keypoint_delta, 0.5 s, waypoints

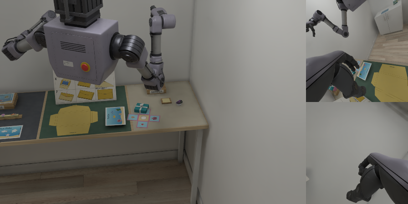R 8 740 1969, -13 73 67, -30 -67 68, 63, tips 15 5 124, 22 42 64, 5 125 121, -11 38 58, -27 36 55. L -533 963 2013, 5 100 -3, -84 6 53, 54, tips 15 -12 124, 24 -81 125, 5 -81 125, -11 -40 66, -27 -38 60. Base. Camera 2187, 0 55 84, 100 0 0

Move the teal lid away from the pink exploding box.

R500500500500500500500500500t500500500i500500500m500499500r500500500l500499500 L500500500497500503504499498t500500500i500500500m500500500r500499500l500501500 B520457323
